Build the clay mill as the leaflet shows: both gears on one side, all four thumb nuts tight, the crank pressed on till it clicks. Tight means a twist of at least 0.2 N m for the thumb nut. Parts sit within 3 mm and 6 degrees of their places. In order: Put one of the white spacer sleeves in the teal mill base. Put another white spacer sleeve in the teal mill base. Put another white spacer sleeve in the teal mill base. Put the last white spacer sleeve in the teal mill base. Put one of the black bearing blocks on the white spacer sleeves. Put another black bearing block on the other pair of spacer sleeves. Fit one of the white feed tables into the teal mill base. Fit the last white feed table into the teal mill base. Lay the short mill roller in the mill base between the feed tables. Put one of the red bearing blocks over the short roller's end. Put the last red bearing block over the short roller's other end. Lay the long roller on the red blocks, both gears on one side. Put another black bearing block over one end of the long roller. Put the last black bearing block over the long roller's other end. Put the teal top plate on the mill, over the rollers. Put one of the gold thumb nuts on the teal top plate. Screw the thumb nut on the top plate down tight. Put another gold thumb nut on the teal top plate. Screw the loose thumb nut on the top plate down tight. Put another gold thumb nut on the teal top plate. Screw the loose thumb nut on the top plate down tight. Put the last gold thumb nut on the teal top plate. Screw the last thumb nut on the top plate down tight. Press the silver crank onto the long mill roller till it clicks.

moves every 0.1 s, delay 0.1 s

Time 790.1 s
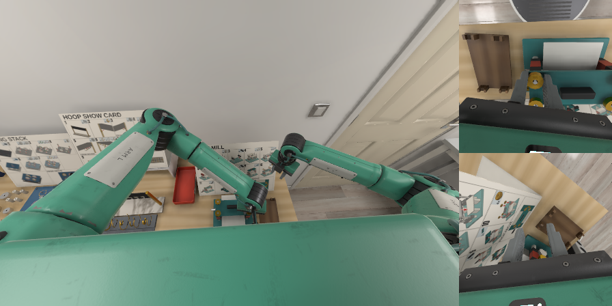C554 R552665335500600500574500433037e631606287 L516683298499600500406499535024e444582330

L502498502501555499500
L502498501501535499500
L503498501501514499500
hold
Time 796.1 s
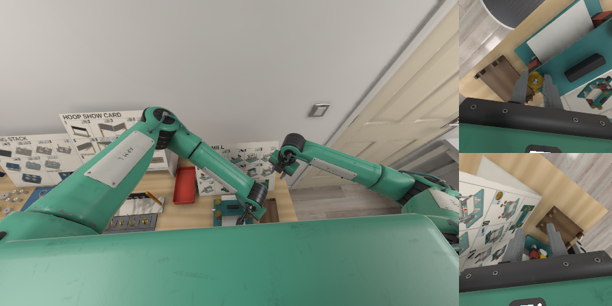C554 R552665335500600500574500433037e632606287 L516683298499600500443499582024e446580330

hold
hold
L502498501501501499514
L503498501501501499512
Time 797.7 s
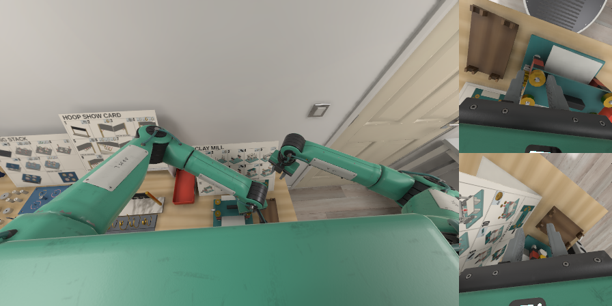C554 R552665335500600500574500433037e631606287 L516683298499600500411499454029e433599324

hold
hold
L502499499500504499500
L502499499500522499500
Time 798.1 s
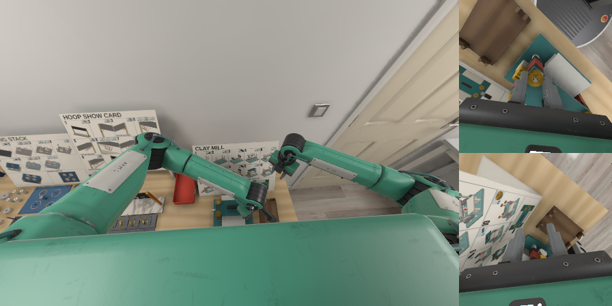C554 R552665335500600500574500433037e631606287 L516683298499600501416500445024e433600323

L502499499501542499500
L501499499501552499500
L501499499501554499500
L501499499500555499500
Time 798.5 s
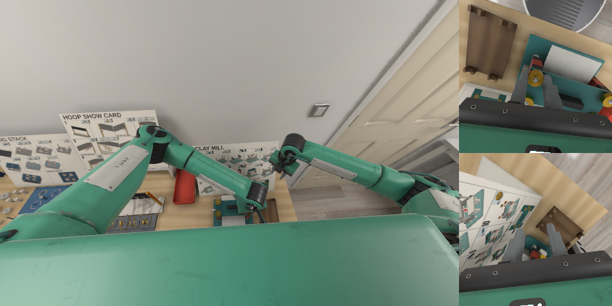C554 R552665335500600500574500433037e631606287 L516683298500600501400500500024e438591327

L501499499501553499500
L501499499501535500500
L500499498500516500500
L500499498
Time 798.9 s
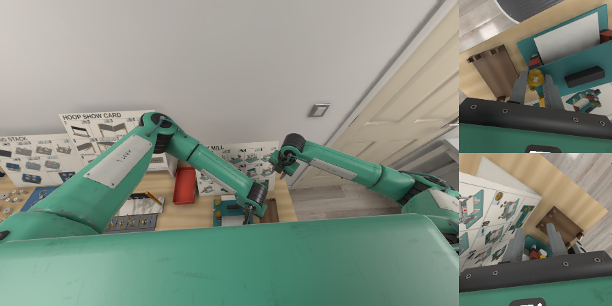C554 R552665335500600500574500433037e631606287 L517683298499600501415499553026e442585329

hold
L500499498500502499514
L500499498500502499511
hold
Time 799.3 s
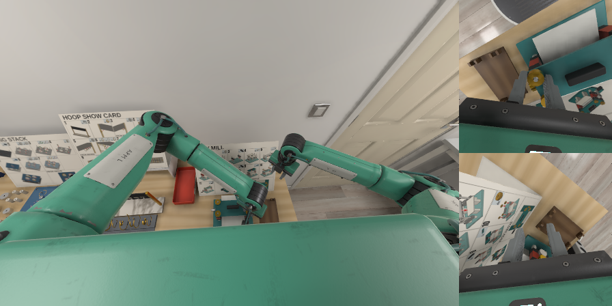C554 R552665335500600500574500433037e631606287 L517683298500600501416500555040e442585329

hold
L498496500500500500500
L495483503500498500500
L491468507500495500503
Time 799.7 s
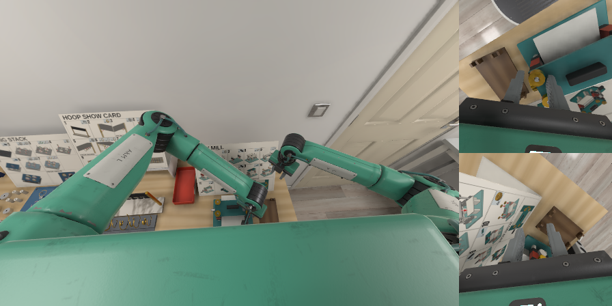C554 R552665335500600500574500433037e631606287 L516681298500600501416500555037e440583329

L482459517500487500500
L472456526500481500500
L467456532500477500500
L466457533500476500500
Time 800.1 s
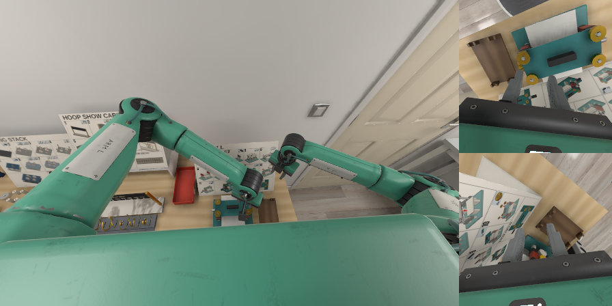C554 R551665335500600500574500433037e631606287 L506663309500600501405500532040e425571332

L466457533499476500500
L467457533499476500500
L466458533500476500500
L465460535500476500500
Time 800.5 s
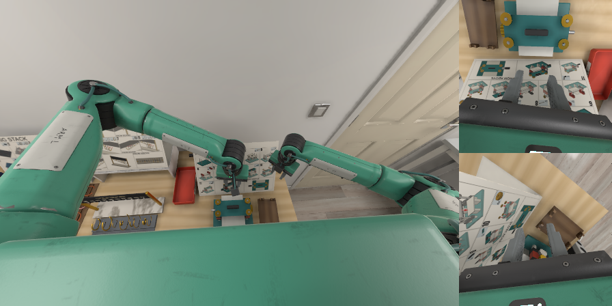C554 R552665335500600500574500433037e631606287 L494647321501600500400501502040e405559329

L462466537500475501500
L459473540499475501500
L456483543500475500500
L455491544500475500500e468493484
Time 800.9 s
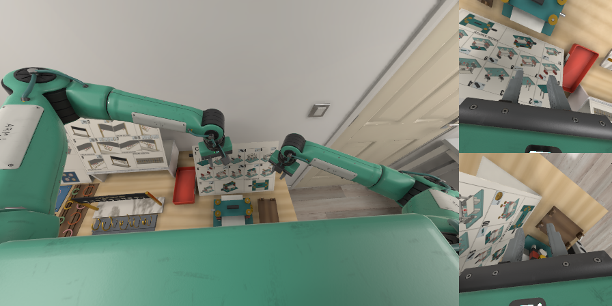C554 R552665335500600500574500433037e631606287 L476633340500600500408500461040e388552323

L455496544500475500500
L455498545500476500500
L455500545500477501500
L455500545500476501500
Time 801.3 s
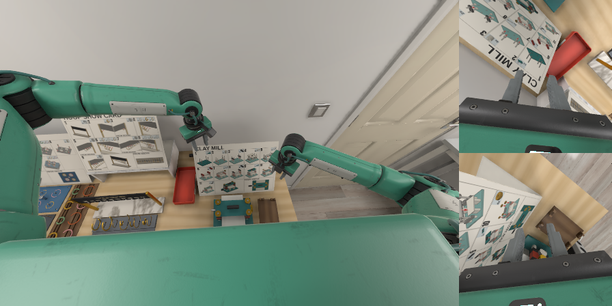C554 R552665335500600500574500433037e632606287 L457632359501600499427500431040e378552317

L455501545501476500500
L456504543501475500500
L460516540503472500500e498510499
L466531536506470499500e500514500
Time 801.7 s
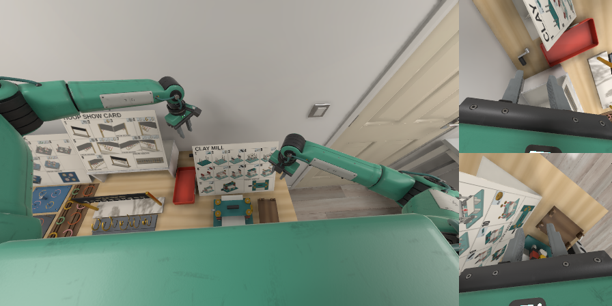C554 R552665335500600500574500433037e632606287 L439636378501600501458501409040e375555314

Re499502502 L478547524510471498500e501523500
L490557512511473499500
L498561505512476499500
L502560503511480499500
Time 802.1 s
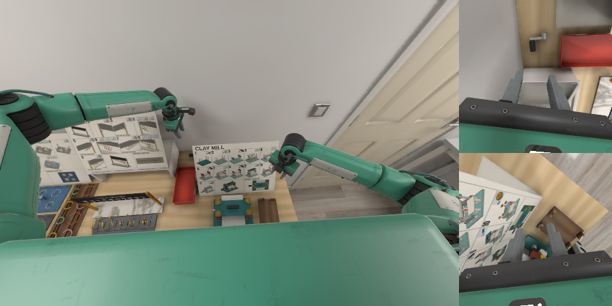C554 R552665335500600500574500433037e632606287 L432657386499599515497515401040e376565314

L505555503508487499500
L507549506504494499500
L509546508502498499500
L509545508
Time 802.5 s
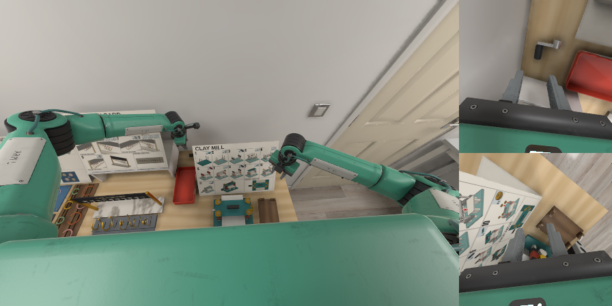C554 R552665335500600500574500433037e632606287 L433677388498598521510521403040e382578317

L508539506
L506531505
L504517502
L502506499
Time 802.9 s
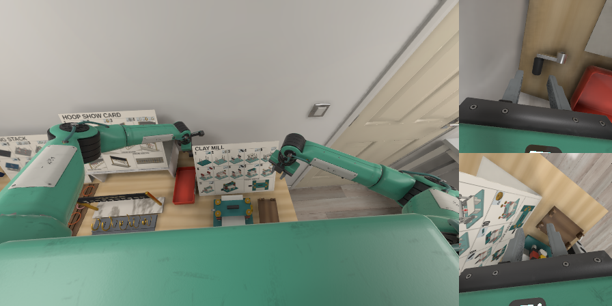C554 R552665335500600500574500433037e632606287 L436693392498598522510522403040e390587318

hold
hold
L499509500498500500491
L498519501496499500500
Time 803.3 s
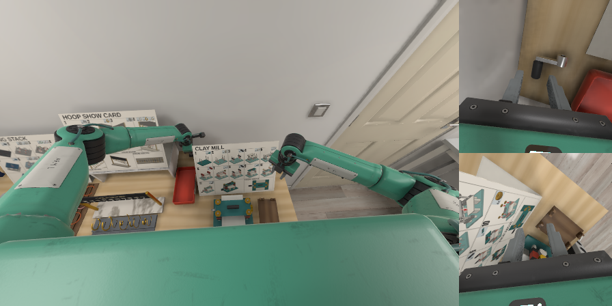C554 R552665335500600500574500433037e632606287 L436695392498598521510521403031e391589318

L499525501
L500524502
L500522502
L499519502
